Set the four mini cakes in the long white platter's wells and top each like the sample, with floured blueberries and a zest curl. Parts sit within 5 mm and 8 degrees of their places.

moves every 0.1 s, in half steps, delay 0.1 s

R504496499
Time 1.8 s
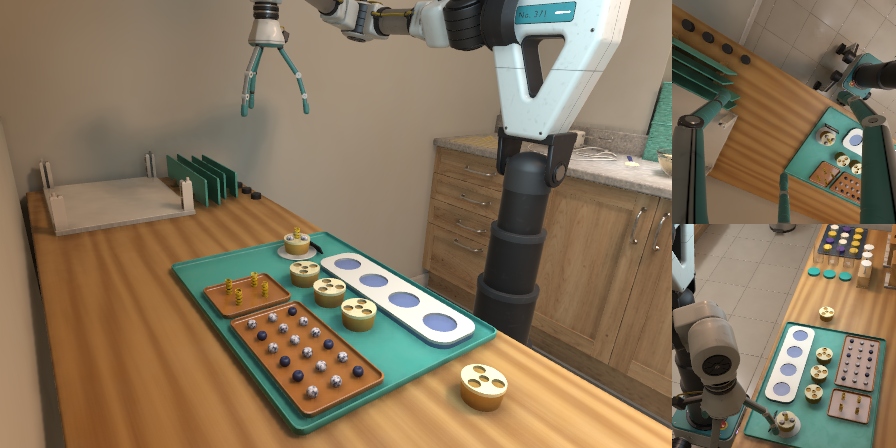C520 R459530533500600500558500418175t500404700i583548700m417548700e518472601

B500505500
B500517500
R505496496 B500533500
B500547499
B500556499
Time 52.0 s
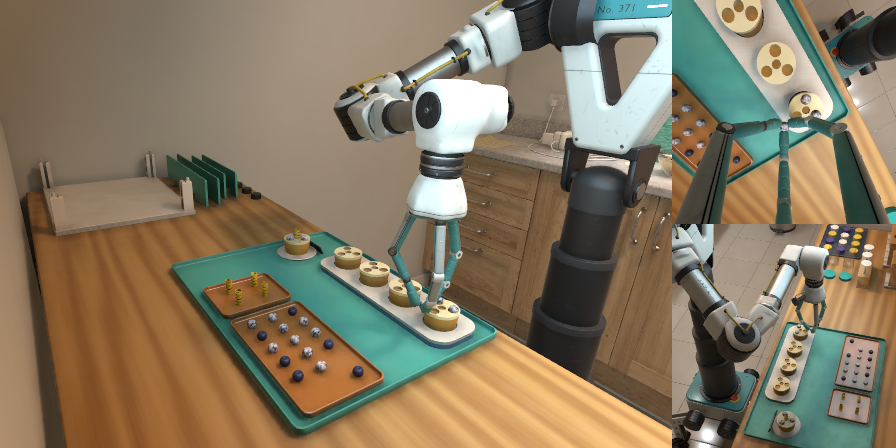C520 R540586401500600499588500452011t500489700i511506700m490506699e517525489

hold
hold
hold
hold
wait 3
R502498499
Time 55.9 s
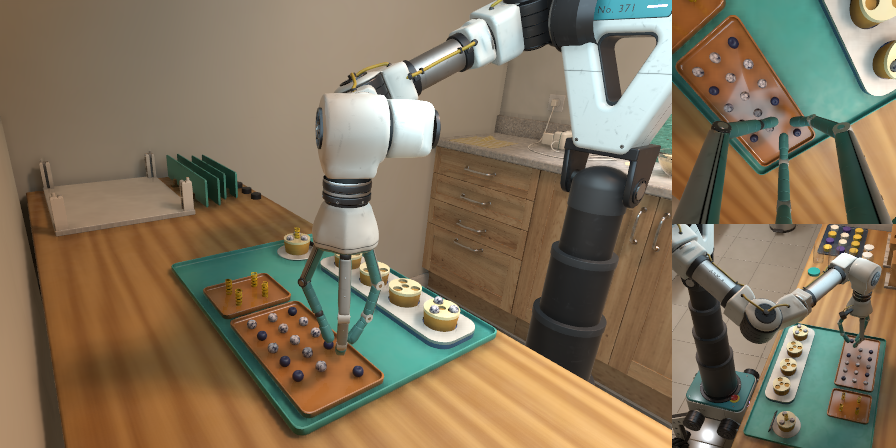C520 R506591380501600501588500452020t500483700i514509700m485508700e516518470

R476514483
hold
hold
hold
hold
R503510500
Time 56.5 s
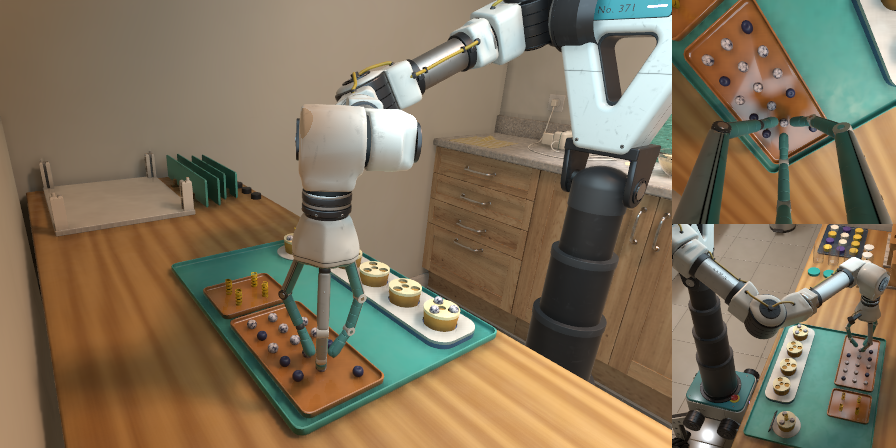C520 R499594376500600500588500452020t500483700i514509700m485508700e517518466

R502520499
R503522497
R503518497t500504500i497498500m504498500
R504510499t500506500i495497500m506497500
R503506500t500506500i495497500
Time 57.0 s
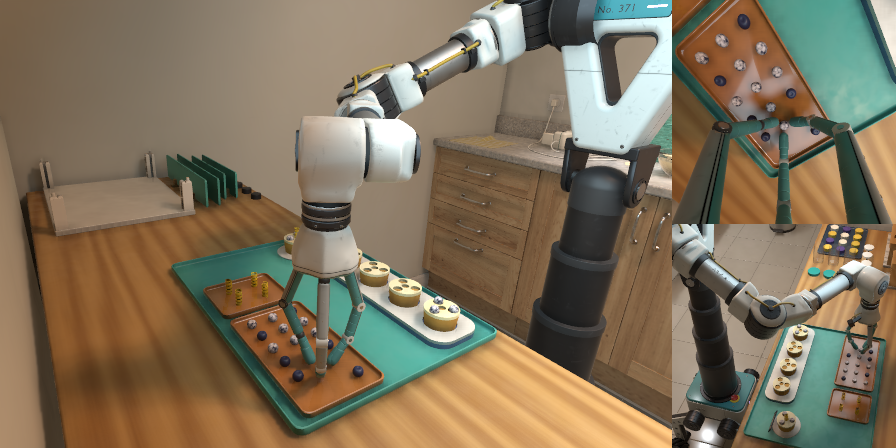C520 R499597376500600500588500452016t500485700i513508700m487507700e518519466

Rt500506500i494497500m506497500
Rt500504498i494496497m506497497
R503500500t500504498i493495497m507496497
Ri493496496
Ri493498498
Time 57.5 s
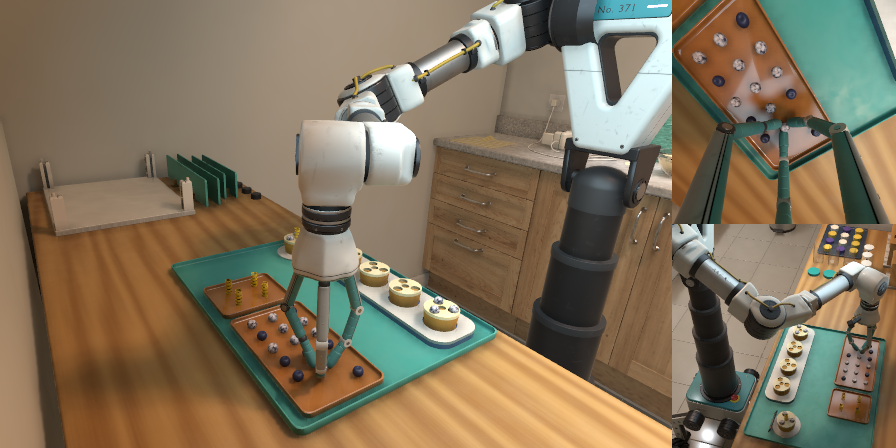C520 R499598376500600500588500452010t500489699i511505700m489505700e518519466

hold
R503496500
R507490505
R510482512
R524476532
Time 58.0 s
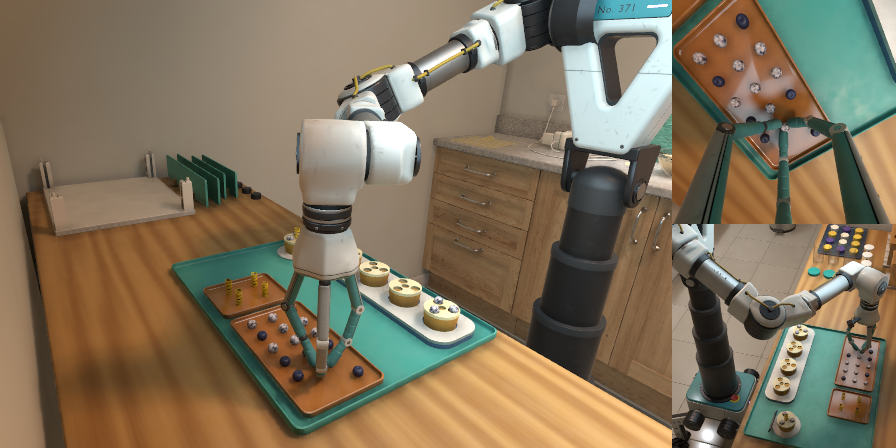C520 R500597376500600500588500452010t500490699i511506700m490505700e518519466

R537472555e479498566
R554470580t500502499i493498497m507499497
R565470599
R574472610
R576472616
